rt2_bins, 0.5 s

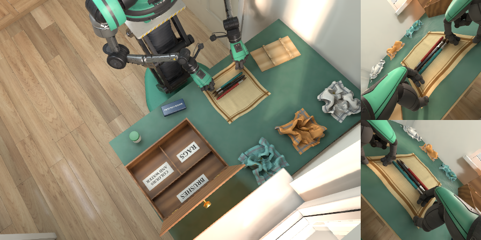R 374 13 817, 1 -1 -100, 96 26 1, 32, tips 15 23 124, 24 70 126, 7 71 125, -10 40 66, -21 39 60. L 373 208 816, 0 1 -100, -96 26 0, 32, tips 15 -23 125, 24 -71 125, 6 -70 126, -10 -40 66, -21 -39 59. Base. Camera 946 -360 2203, -34 11 -93, 59 80 -12

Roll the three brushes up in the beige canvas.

0 128 128 127 128 128 128 194 129 134 127 127 124 127 127 125 127 128 128 127 128 128 126 128 128 127 128 128 128 191 128 122 127 128 131 128 128 131 127 128 128 126 128 128 127 128 128 128
